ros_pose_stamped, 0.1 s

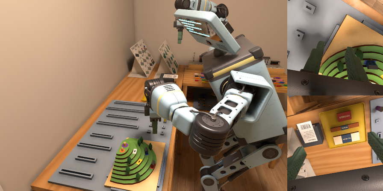R 352 -251 395, 0 0 -100, 0 100 0, 110. L 414 320 103, 0 0 -100, -26 97 0, 37. Base. Camera 288 1016 635, 21 -86 -46, -97 -23 -2
right_pose: {position: {x: 0.3515, y: -0.2508, z: 0.3952}, orientation: {x: 0.000, y: -1.000, z: 0.000, w: 0.000}}
right_gripper: {position: 0.1100}
left_pose: {position: {x: 0.4136, y: 0.3197, z: 0.1025}, orientation: {x: -0.131, y: 0.991, z: 0.001, w: 0.002}}
left_gripper: {position: 0.0371}
base: {forward: 0.0000, left: 0.0000, turn_left: 0.000}

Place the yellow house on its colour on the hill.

right_pose: {position: {x: 0.3516, y: -0.2511, z: 0.3950}, orientation: {x: 0.000, y: -1.000, z: 0.000, w: 0.000}}
left_pose: {position: {x: 0.4065, y: 0.2683, z: 0.0985}, orientation: {x: -0.101, y: 0.995, z: -0.001, w: -0.002}}
base: {forward: 0.0001, left: 0.0001, turn_left: 0.000}
